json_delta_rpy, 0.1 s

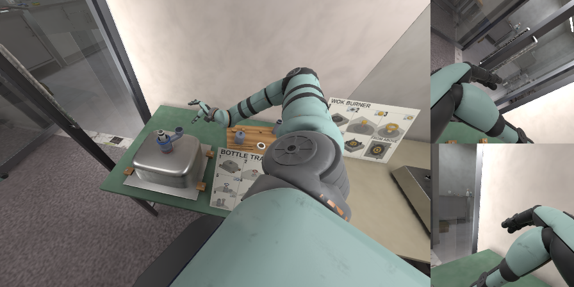R 543 -399 244, 66 47 -59, 75 -49 45, 81, tips 13 -10 103, 18 88 105, 3 90 105. L 480 149 432, 43 -90 10, -88 -39 27, 81, tips 13 10 103, 18 -89 104, 3 -89 105. Base. Head -46 49. Camera 73 -57 708, 42 -47 -78, -72 -70 4

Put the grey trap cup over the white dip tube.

{"right": {"position": {"x": -23.1, "y": -23.2, "z": -20.4}, "rotation": {"roll": -5.0, "pitch": 5.0, "yaw": 2.3}}, "left": {"position": {"x": -0.1, "y": -0.3, "z": 0.1}}}
